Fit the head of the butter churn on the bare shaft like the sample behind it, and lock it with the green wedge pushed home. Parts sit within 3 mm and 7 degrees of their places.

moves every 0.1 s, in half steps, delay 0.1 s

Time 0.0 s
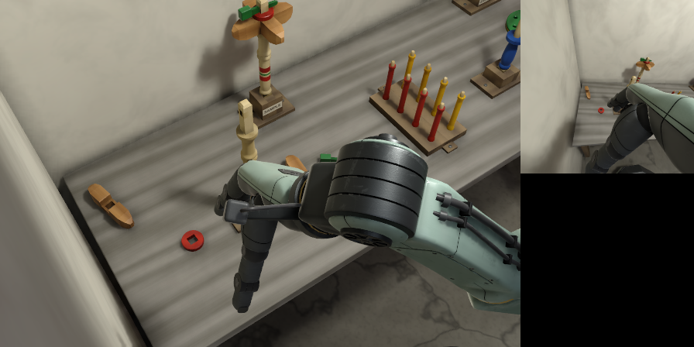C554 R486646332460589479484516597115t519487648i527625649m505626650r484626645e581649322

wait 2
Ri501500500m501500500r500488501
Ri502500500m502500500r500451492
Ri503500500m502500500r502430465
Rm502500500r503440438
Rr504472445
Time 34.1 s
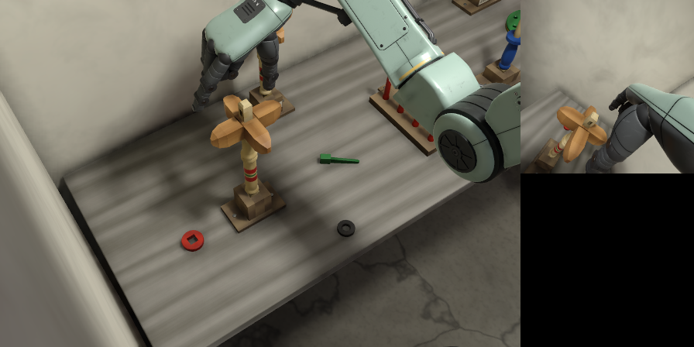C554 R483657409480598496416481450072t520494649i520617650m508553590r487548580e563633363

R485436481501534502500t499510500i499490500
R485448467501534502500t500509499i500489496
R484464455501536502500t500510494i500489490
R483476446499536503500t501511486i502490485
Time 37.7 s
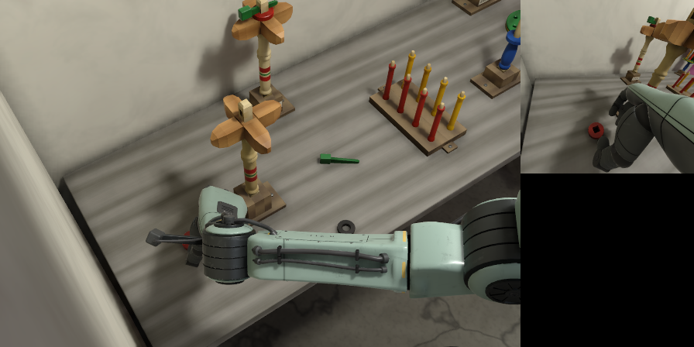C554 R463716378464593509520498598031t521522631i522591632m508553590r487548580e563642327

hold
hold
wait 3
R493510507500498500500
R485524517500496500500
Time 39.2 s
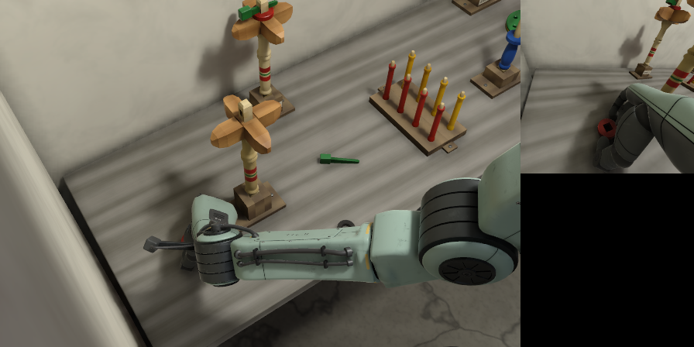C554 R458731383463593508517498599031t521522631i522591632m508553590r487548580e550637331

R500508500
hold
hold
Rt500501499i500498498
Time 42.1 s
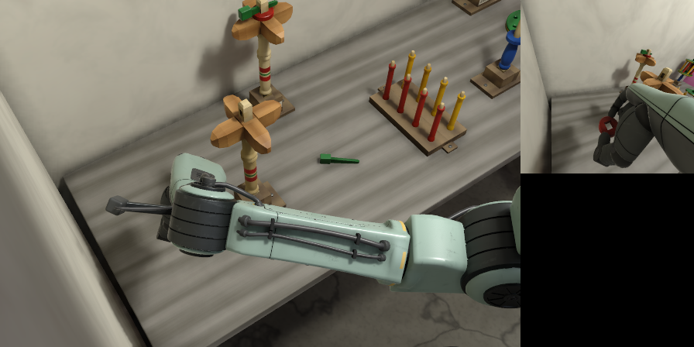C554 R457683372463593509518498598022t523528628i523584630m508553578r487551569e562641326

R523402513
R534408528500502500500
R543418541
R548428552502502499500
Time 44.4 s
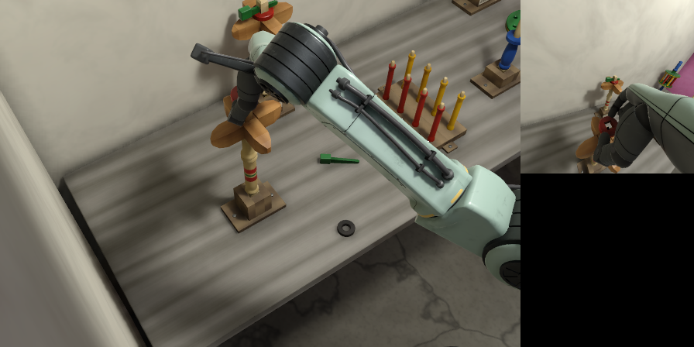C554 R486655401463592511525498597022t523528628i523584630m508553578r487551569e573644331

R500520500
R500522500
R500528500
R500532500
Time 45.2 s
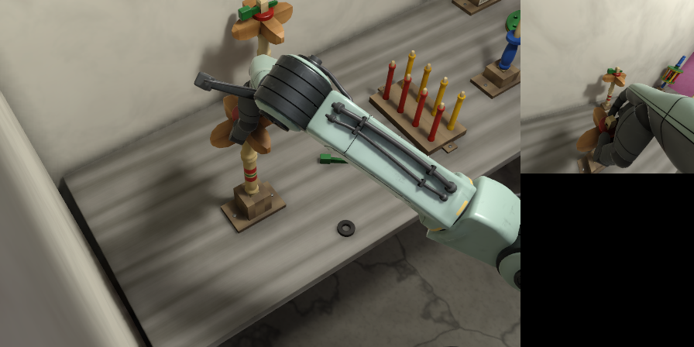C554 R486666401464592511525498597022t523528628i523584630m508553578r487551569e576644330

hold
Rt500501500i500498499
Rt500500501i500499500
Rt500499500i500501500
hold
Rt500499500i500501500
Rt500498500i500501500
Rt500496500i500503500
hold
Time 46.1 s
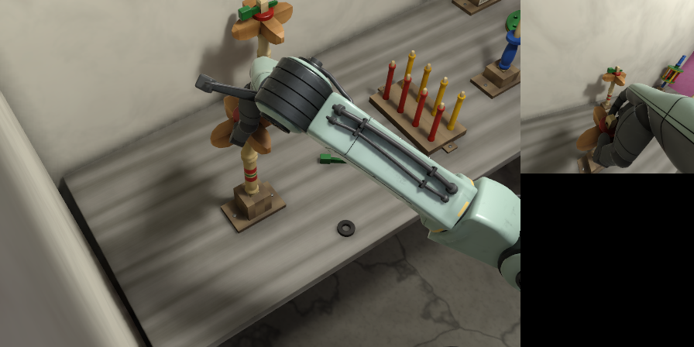C554 R486666401464592511525498597025t523526629i523586631m508553578r487551569e577644329

Rt499498500i499502500m500499504r500499504
Rt499500500m500500507r500499506
Rm500500507r500499507
Rm500500507r500499506
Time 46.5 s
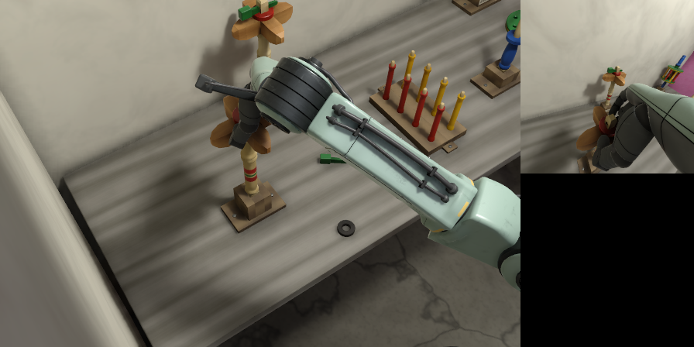C554 R486666401463592511525498597029t522523629i522589631m508553583r487550574e577644329

Rr500499505
Rm500500503
Rm500500502
hold
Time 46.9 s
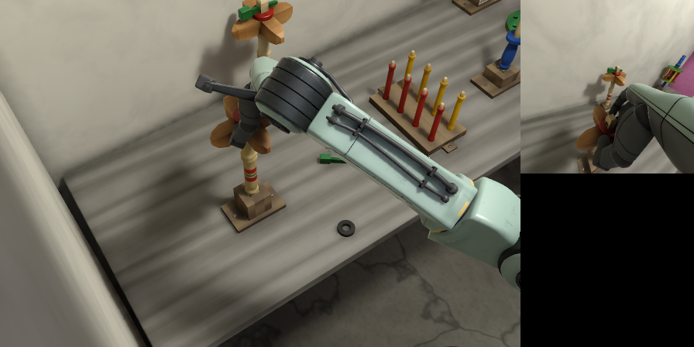C554 R486666401463592511525498597028t522523629i522589631m508553589r487549579e577644329

R500490500
R500474500
R500464500
R500462500
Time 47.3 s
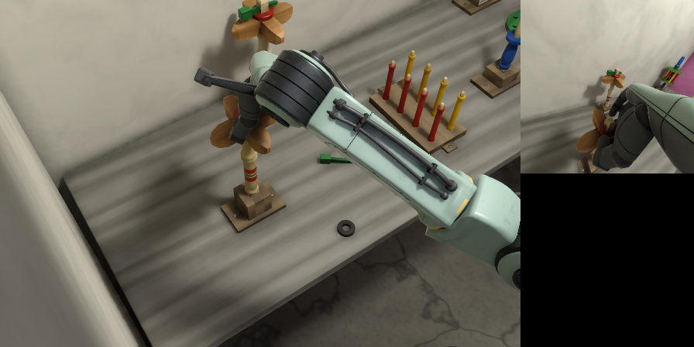C554 R486662401463592511525498597028t522523629i522589631m508552590r487549579e576644330

R500472500
R498486501
hold
hold
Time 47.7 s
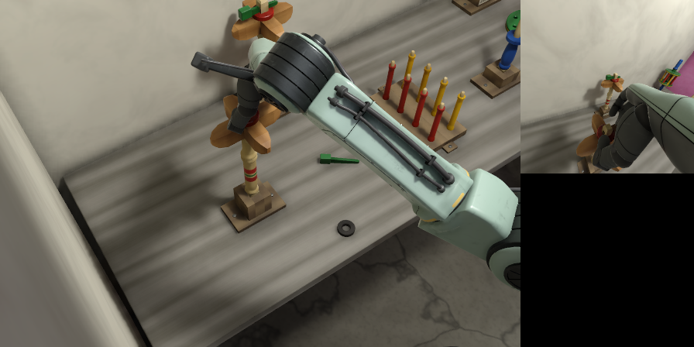C554 R486657401463592511525498597028t522523629i522589631m508552590r487549579e574644331

hold
Rt500500501i500501502m500500501
Rt500495509i500509511m499501513
Rt502482518i503522518m498511537
Rt501472518i504530515m499545554
Rt498472510i506524507m501569544
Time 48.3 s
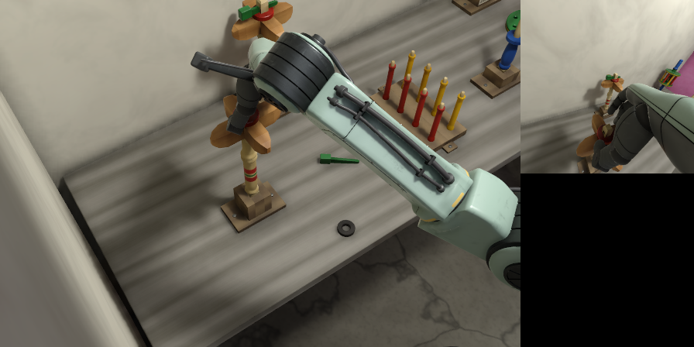C554 R486657401463592511525498597063t523506647i524613649m506565629r487549579e573644331

Rt497481501i507512500m500560521
Rt497491498i505504499m502529502
Rm501510499
Rm501504500
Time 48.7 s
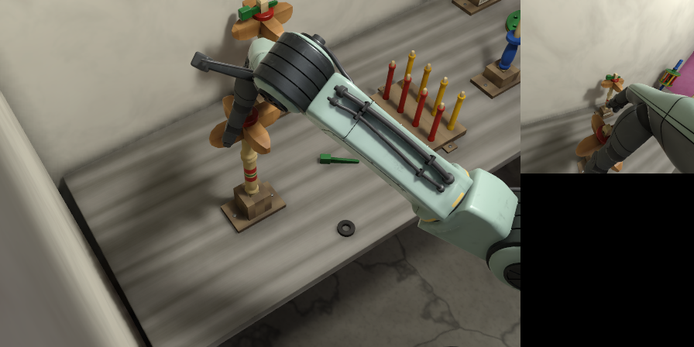C554 R486657401463592511525498597115t520488648i530621650m507622649r487549579e573644331

hold
hold
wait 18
R509484496t500508501i500500499m500497500
R523468494501496497500t500511501i500496499m500494500
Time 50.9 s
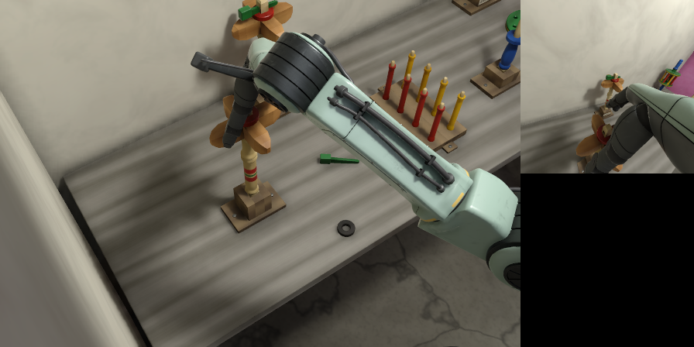C554 R486657401464592511525498597115t520487647i530621650m508626650r487549579e573644331

R549468498504492495500t500513501i501494499m500491500
R574478505507486493500t500512501i501493499m500490500
R588500522509484492500t500511500i500492499m500489500
R587524538507484493500t500511500i500491500m500489500
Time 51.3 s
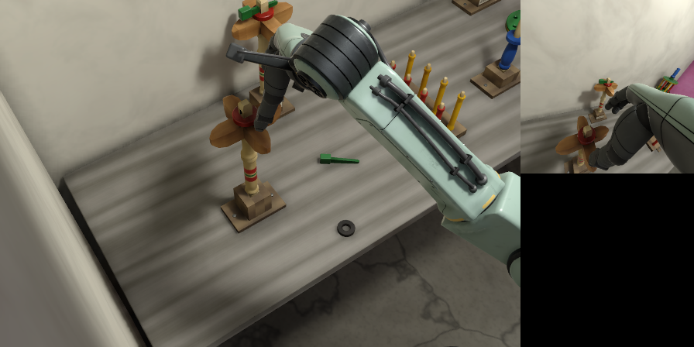C554 R499651402466593512517494598092t520503649i531613650m508615650r487549579e580645329

R576548547503484493500t500511500i500490500m500489500
R562564552502484492500t500511500i500490500m500489500
R551576550503482493500t500510500i500489500m500489500
R543582545501482494500t500509500i500489500m500489500
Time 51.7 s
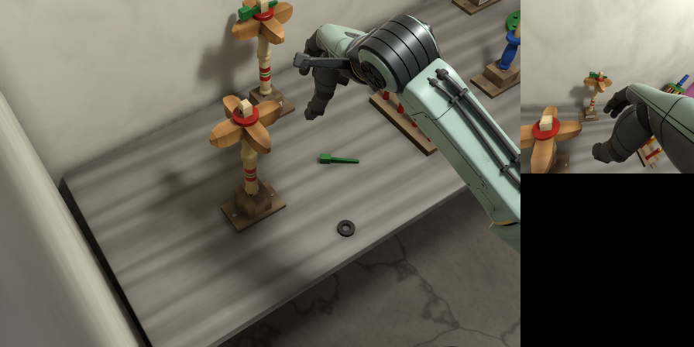C554 R515663412471595509503491600065t520517649i531600650m508601650r487549579e591646322

R538588542502482496500t500508500i500489500m500489500
R534592539503482498500t500508500i500489500m500489500
R529594538504482499500t500509500i500489500m500489500
R524596535504482499500t500498500i500499500m500499500
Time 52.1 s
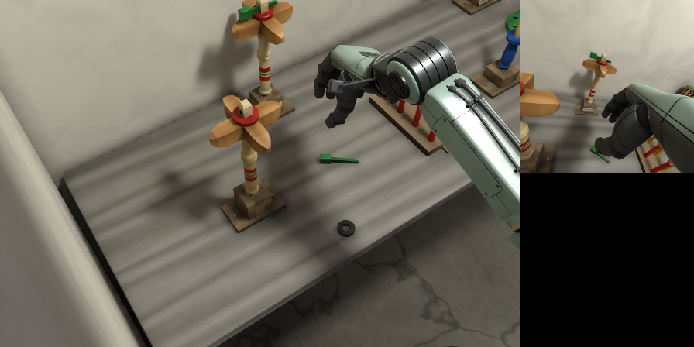C554 R523682421472596506488490599041t520527649i531586650m508587650r487549579e594645318

R520594530504482499500t500504499i500497499m500498499r500500499
R516588528504484499500t500499500i500498500m500498500r500500501
R510576522504488499500t500504500i500496500m500496500
R505562514503492501500t500503500i500497500m500496500r500500501
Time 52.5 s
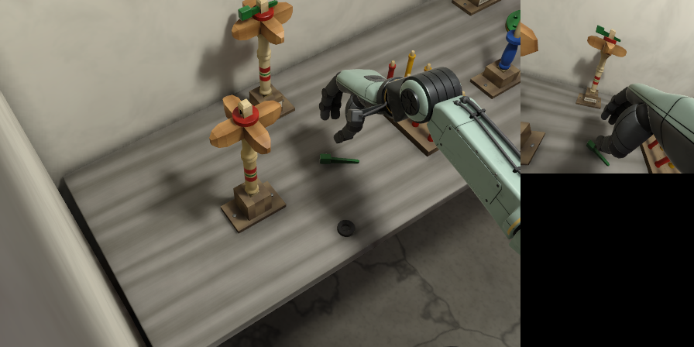C554 R528702428471596505475488596034t520529648i531582650m508583650r487549580e592645319

R500546507t500504500m500497500
R499530503t500505499i500497499m500498499r500500498
R498514501502500499500t500499500i500500501m500500501r500500499
Rt499500500i500501500m501500500
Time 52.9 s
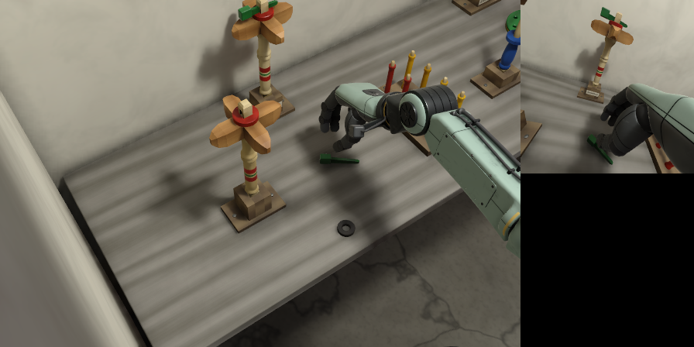C554 R528711429471596505472487595026t520534648i531578649m508579649r487549579e591646322

Rt500506499i500498500m500497500r500500499
Rt500500501i500499500m500499500r500500501
Rt500501500i500499500m500499500
Rt500497500i500501500m500501500
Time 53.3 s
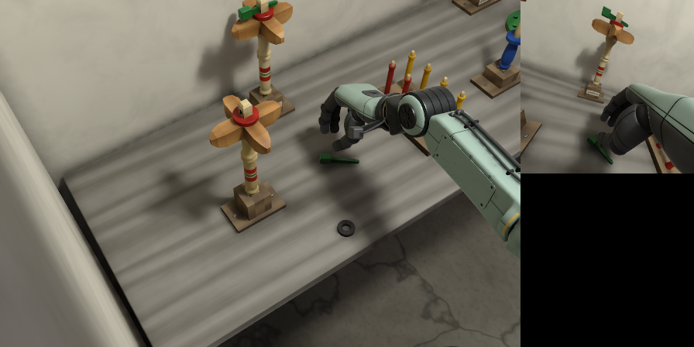C554 R528711429471596505472487595024t520535648i531578650m508578650r487549579e591646322

Rt500499500m500501500
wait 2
R491514497500498500500
R479530495
R478544496500498500500
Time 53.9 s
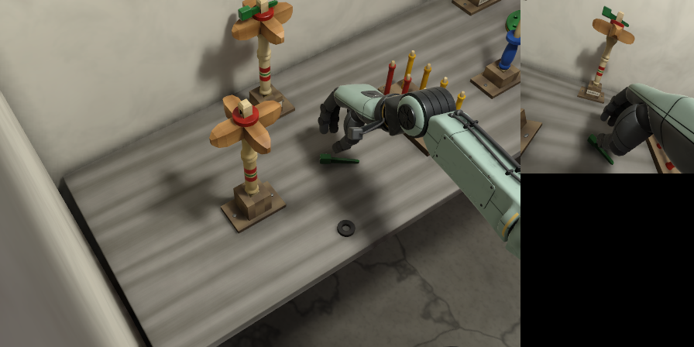C554 R527712429471596505472487595026t519534648i531579650m508579650r487549580e591646322

R481548496500498500500
R489542498
R494532499
R497526499
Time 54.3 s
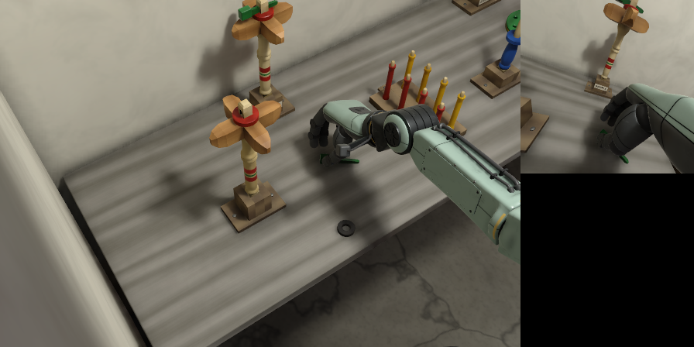C554 R523722428471596504471487595026t519534648i531579650m508579650r487549580e589646325

R499520498
hold
R500502500
hold
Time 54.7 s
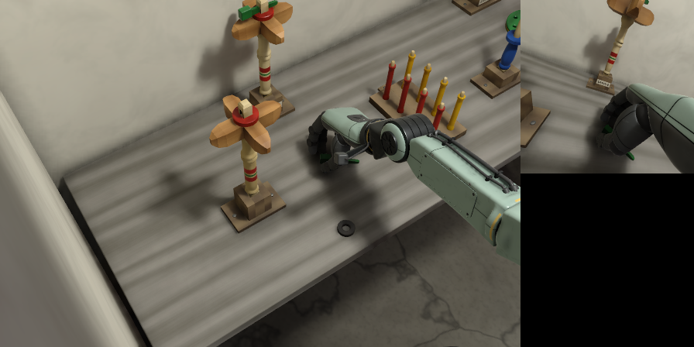C554 R523726428471596504471487595026t520534648i531579650m508579650r487549580e588645327

hold
Rt500503500i500497500m500497500
Rt500506500i500494500m500493500
Rt500510500i500491500m500490500
Rt500504500i500496500m500495500
Rt500503500i500495500m500496500
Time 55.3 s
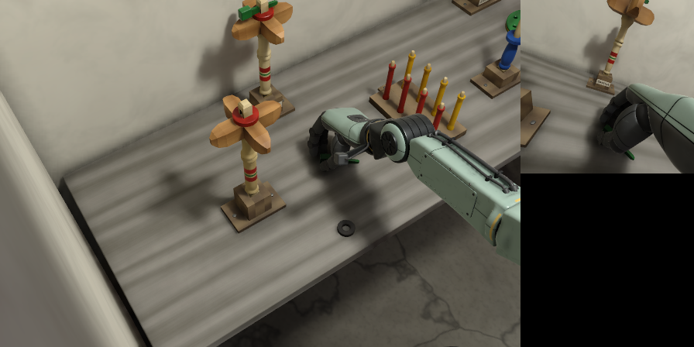C554 R523726428471596504471487595015t520539649i531573650m508572650r487549580e588645327

Ri499500500m500499500
Rr500500498
Rt500503499i500499499m500498499r500500497
Ri500499500r500500497
Rr500500497
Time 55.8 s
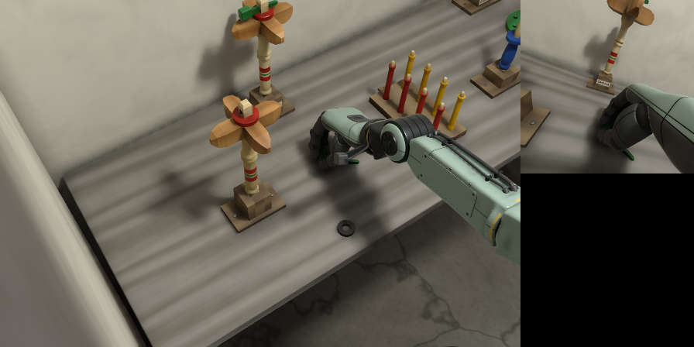C554 R522726428471596505471487595009t520542649i530570649m508570650r487549578e588645327

hold
hold
R498480501
R494458502500498500500
R488434504503496501500
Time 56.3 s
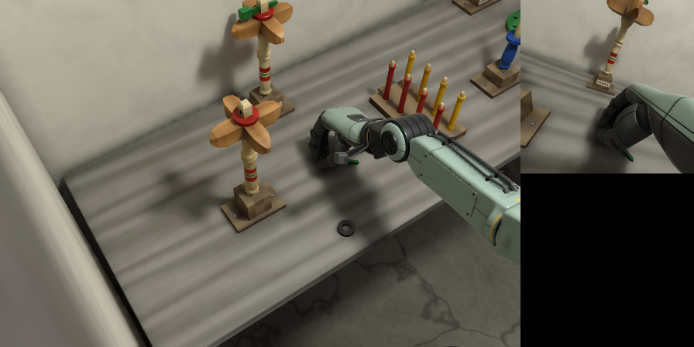C554 R522724428471596505471487595009t520542648i530569650m508570650r487549575e589645326

R481416504503494501500
R473406504503492501500
R468404507506492501500
R465404505506490501500
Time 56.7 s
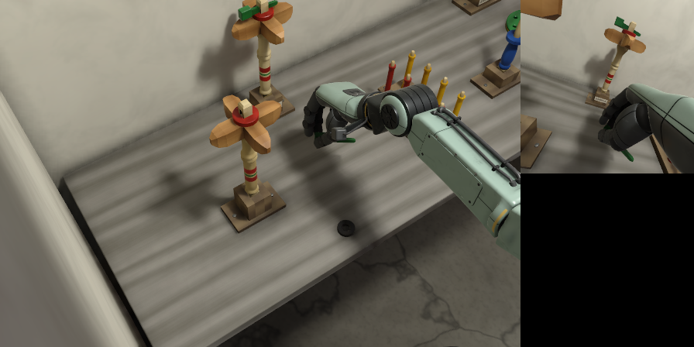C554 R518707429471595506467484593009t520542648i530569650m508570650r487549575e590646324

R463404503504490502500
R460404501504490502500
R457408498504490499500
R453410496504488499500
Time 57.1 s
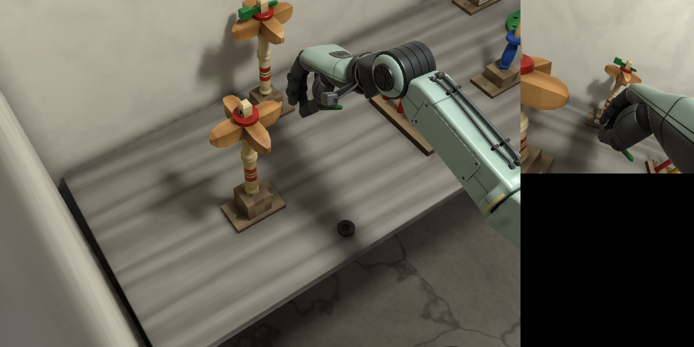C554 R510685430470595508461480590009t520542648i530569650m508570650r487549575e588645327

R447412490503488501500
R441416485503488501500
R436422478503486501500
R431430470502486499500
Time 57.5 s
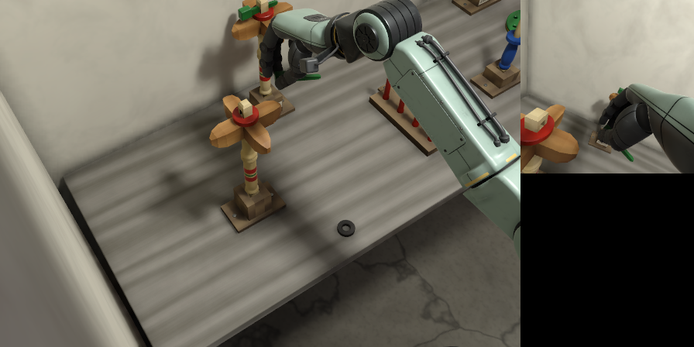C554 R498666428469595508453478585009t520542648i530569650m508570650r487549575e583645333

R428440462499486498500
R425450454499484498500
R422462447499484498500
R422472440499484498500
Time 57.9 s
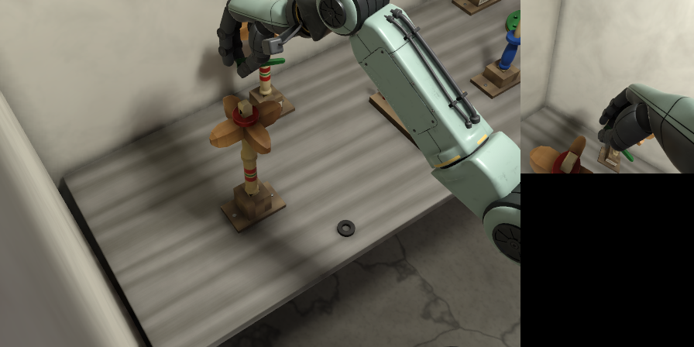C554 R483652419470595505443478579009t520542648i530569650m508570650r487549575e574643339

R425482433497482499500
R432494426496480501500
R441506421496478501500
R460520421493478500500
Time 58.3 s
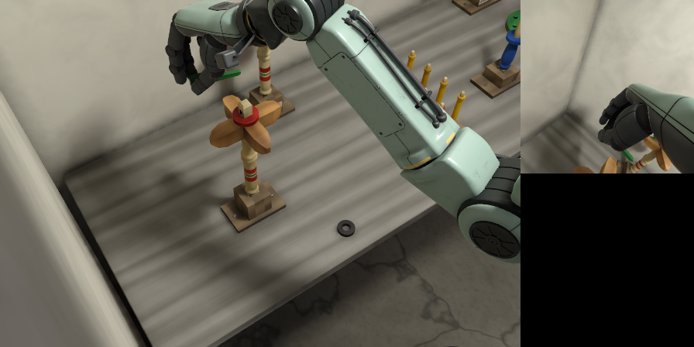C554 R464648402471596499432480570009t520542648i530569650m508570650r487549575e566641340

R483528426493480500500
R510532447494484499500
R530528472495488496500
R533518495
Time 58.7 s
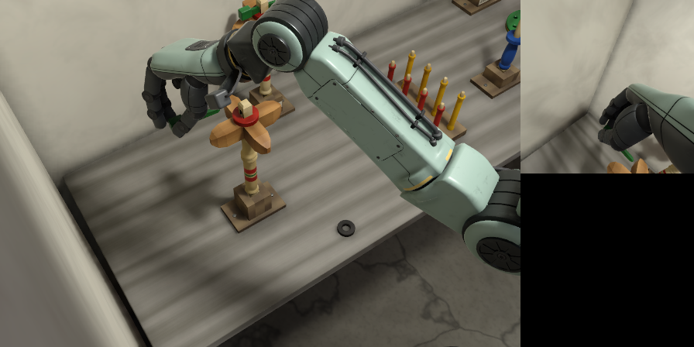C554 R462654388473596492423483561009t520542648i530569650m508570650r487549575e569642336

R526508506497498499500
R515504507
hold
hold
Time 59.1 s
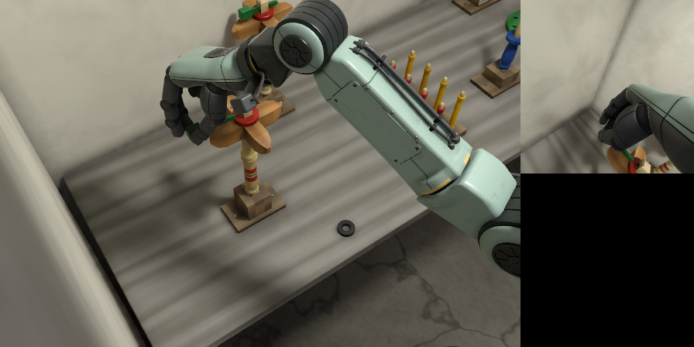C554 R467656388474596490421485560009t520542648i530569650m508570650r487549575e573643335

hold
hold
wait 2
R504502502503498501500
R508502504503496501500
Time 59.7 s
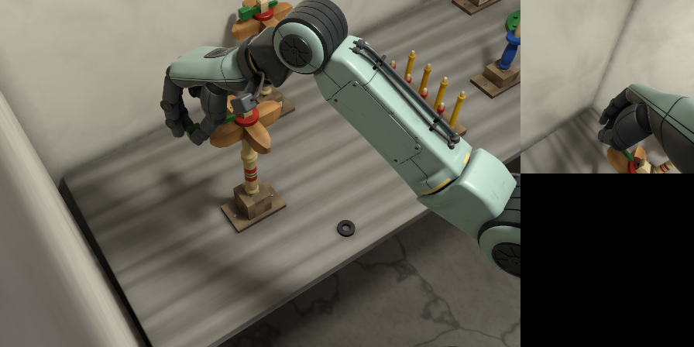C554 R467656388474596489421485560009t520542648i530569650m508570650r487549575e573643335

R512502506501498502500
R512502506501498502500
R512502506
R510500508
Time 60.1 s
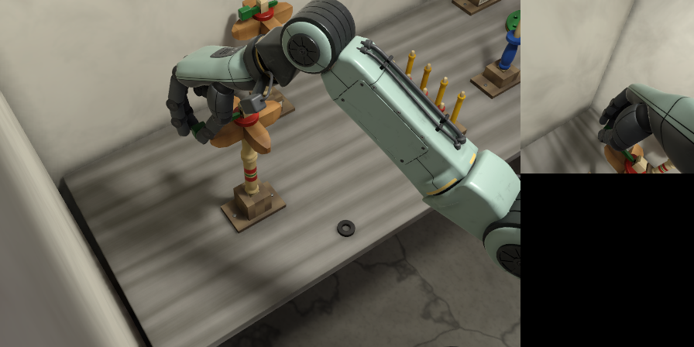C554 R469657389473596490420484558009t520542648i530569650m508570650r487549575e574644335

hold
hold
hold
hold
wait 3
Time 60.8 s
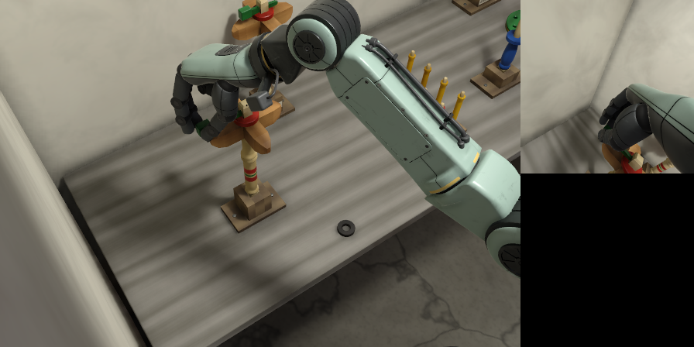C554 R471657390473596491420483557009t520542648i530569650m508570650r487549575e575644335

R509500506
R521500512
R525502515
R522502514
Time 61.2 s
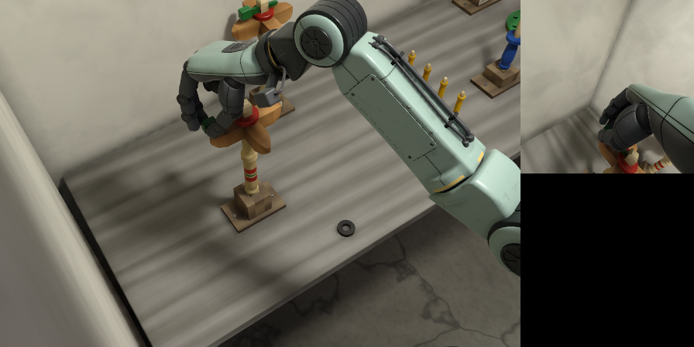C554 R473657392473596491420483557009t520542648i530569650m508570650r487549575e576644334

R520502511
R517500510
R514500510
R510500508
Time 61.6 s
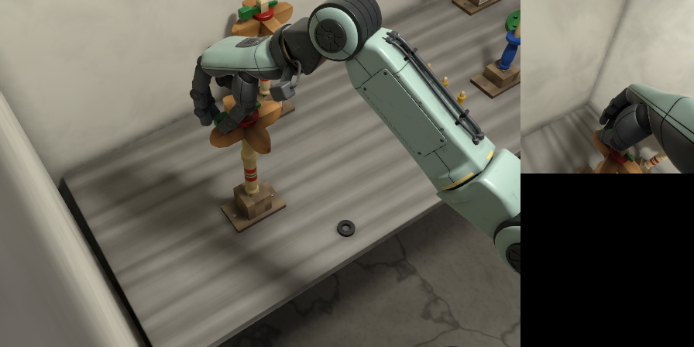C554 R478657394473596491420483557009t520542648i530569650m508570650r487549575e578644334

R505500504
hold
hold
R500500500
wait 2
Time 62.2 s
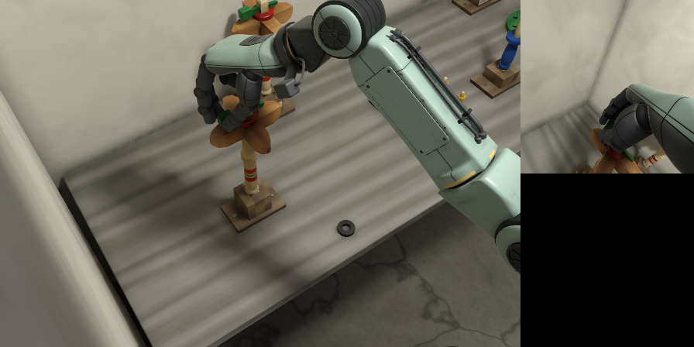C554 R479657395473596491420483557009t520542648i530569650m508570650r487549575e578644334

hold
Rt500501500
Rt501500500m500499500
Rt500499500i500501500m500501500
hold
Rt499499500i500502500m500502500
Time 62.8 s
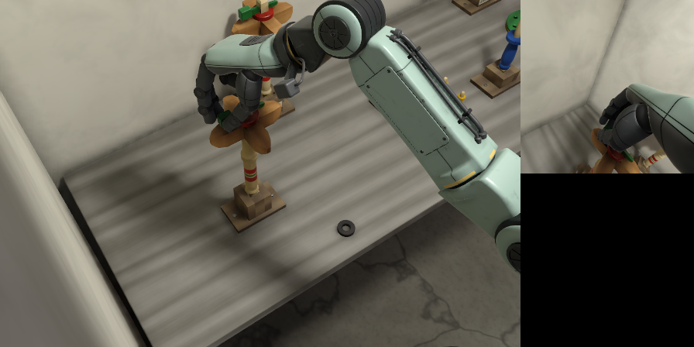C554 R479657395473596491420483557010t521541649i530570650m508570650r487549575e578644334

Rt500498500i500502500m500502500
Rt500496500i500504500m500504500
Rt500497500i500504500m500504500r500500502
Rr500500503
